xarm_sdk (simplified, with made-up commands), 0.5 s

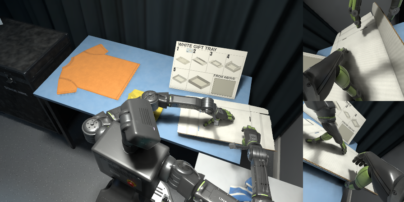R 433 -425 857, 34 8 -94, 91 20 35, 69, tips 16 5 124, 21 90 125, 4 89 125, -12 90 122, -27 92 108. L 499 -281 794, 1 1 -100, -64 77 0, 96, tips 13 37 105, 18 -132 105, 2 -147 105, -13 -131 104, -31 -125 83. Base. Camera -324 -269 1892, 56 29 -78, 48 -88 1
right.set_servo_cartesian([432.9, -425.2, 857.5, 159.4, -0.1, 102.7])
right.set_gripper_position(612)
right.move_thumb(16.0, 5.2, 124.1)
right.move_index(21.0, 89.5, 125.2)
right.move_middle(4.1, 89.1, 125.4)
right.move_ring(-12.4, 89.9, 121.7)
right.move_little(-27.3, 91.7, 108.1)
left.set_servo_cartesian([499.0, -281.3, 794.0, 180.0, 0.5, -140.0])
left.set_gripper_position(850)
left.move_thumb(13.3, 37.2, 104.6)
left.move_index(17.8, -132.3, 104.9)
left.move_middle(2.5, -147.0, 105.2)
left.move_ring(-12.9, -131.5, 104.1)
left.move_little(-30.9, -124.9, 83.3)
base.move(0.0, 0.0, 0.0)

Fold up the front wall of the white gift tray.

right.set_servo_cartesian([434.9, -425.3, 857.5, 159.4, -0.1, 102.6])
right.set_gripper_position(622)
right.move_thumb(14.8, 4.4, 124.2)
right.move_index(21.0, 89.1, 125.0)
right.move_middle(4.0, 88.3, 125.4)
right.move_ring(-12.5, 89.7, 121.7)
right.move_little(-27.6, 92.4, 107.9)
left.set_servo_cartesian([496.5, -280.4, 782.6, 178.9, 0.4, -140.1])
left.move_thumb(14.7, 36.1, 105.7)
left.move_index(20.6, -129.7, 107.3)
left.move_middle(1.6, -140.0, 111.0)
left.move_ring(-12.6, -131.3, 104.4)
left.move_little(-30.8, -124.6, 83.7)
base.move(-0.1, -0.1, 0.0)
